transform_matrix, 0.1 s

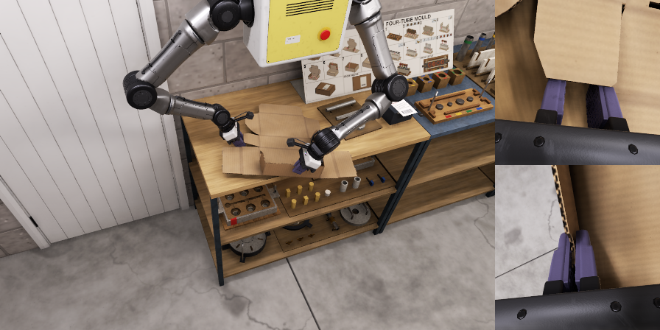R -227 33 65, 15 48 -87, 95 -30 0, 3. L 11 184 37, -15 -47 -87, -96 29 0, 24. Base. Camera -1050 548 1153, 62 -23 -75, -34 -94 1
right matrix: 0.257 0.954 0.153 -0.227 0.827 -0.299 0.476 0.033 0.500 0.004 -0.866 0.065; gripper: 0.003
left matrix: -0.255 -0.955 -0.148 0.011 -0.832 0.295 -0.471 0.184 0.493 0.003 -0.870 0.037; gripper: 0.024
base: 0.000 0.000 0.000

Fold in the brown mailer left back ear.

right matrix: 0.265 0.954 0.140 -0.227 0.842 -0.299 0.449 0.037 0.470 -0.001 -0.882 0.059; gripper: 0.000
left matrix: -0.259 -0.956 -0.141 0.006 -0.857 0.295 -0.422 0.168 0.445 0.011 -0.895 0.055; gripper: 0.030
